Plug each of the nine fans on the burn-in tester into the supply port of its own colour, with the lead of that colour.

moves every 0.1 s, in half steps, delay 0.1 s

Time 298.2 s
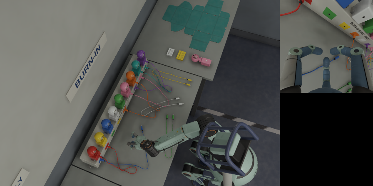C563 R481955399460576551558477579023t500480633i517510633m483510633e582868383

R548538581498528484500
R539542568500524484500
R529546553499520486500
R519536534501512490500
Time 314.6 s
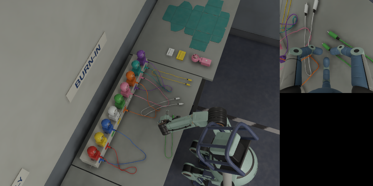C563 R534966435509580560487561421023t500481633i517509633m483510632e596862390

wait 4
R504510504498498500500
R507520509498494500500
R507522511
R503518510t500506500i496498500m504498500
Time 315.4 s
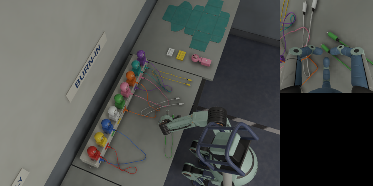C563 R535970437508580559490560421023t500481633i517509633m483510632e595862390

R499516506
R500512500i496498500m504498500
R500506500t500504500i495497500m504497500
Rt500504500m504498500
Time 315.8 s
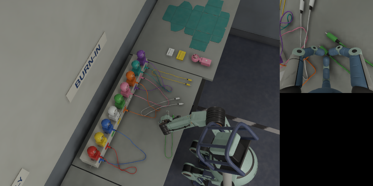C563 R534971437508580559489560420011t500487633i512506633m487506632e594863391

Rt500504500i495498500m504498500
Rt500499500i495498500m505498500
Rt500499500i499500500
R500502500t500503497i495498496m504498497
